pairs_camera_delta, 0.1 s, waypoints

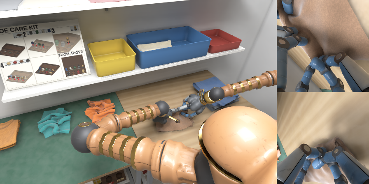R 305 124 1228, -50 39 77, 29 92 -28, 2, tips 0 0 172, -20 0 142, -7 22 179, -67 0 179. L 148 159 1184, 11 26 96, 28 92 -28, 2, tips 0 -1 171, 67 0 179, 6 -23 179, 21 0 142. Base. Camera 920, 1 -77 -64

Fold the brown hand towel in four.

R: position x=-2 y=-1 z=+6 rotation rx=+0.9 ry=-0.2 rz=+0.5 grip=-2 thumb thumb_x=+0 thumb_y=+8 thumb_z=-6 index index_x=+0 index_y=+0 index_z=+0 middle middle_x=+7 middle_y=-16 middle_z=-9 ring ring_x=-3 ring_y=+0 ring_z=+0 | L: position x=-3 y=-1 z=+6 rotation rx=+1.0 ry=-0.3 rz=+0.3 grip=-1 thumb thumb_x=+0 thumb_y=-8 thumb_z=-6 index index_x=+3 index_y=+0 index_z=+0 middle middle_x=-6 middle_y=+17 middle_z=-9 ring ring_x=+0 ring_y=+0 ring_z=+0 | base forward=+0 left=+0 turn_left=+0.0
